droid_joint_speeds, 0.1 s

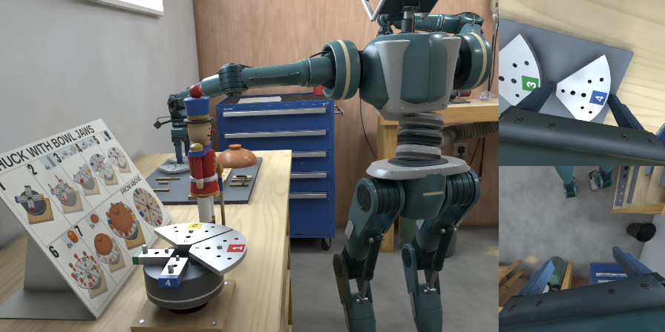R joints 115 34 -91 104 -66 98 -108, 402 -108 283, 0 0 -100, 0 100 0, 110. L joints 74 87 -93 55 100 -74 -139, 312 714 31, -1 0 -100, 96 -26 -1, 102. Torso joints 413. Base. Camera -1242 681 403, 96 -13 -26, -15 -99 -6

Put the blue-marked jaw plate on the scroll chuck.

[0.00, 0.00, 0.00, 0.00, 0.00, 0.00, 0.00, 0.00, -0.02, -0.02, -0.01, -0.04, 0.02, 0.01, -0.03, 0.07, 0.000, 0.000, 0.000, 0.00]
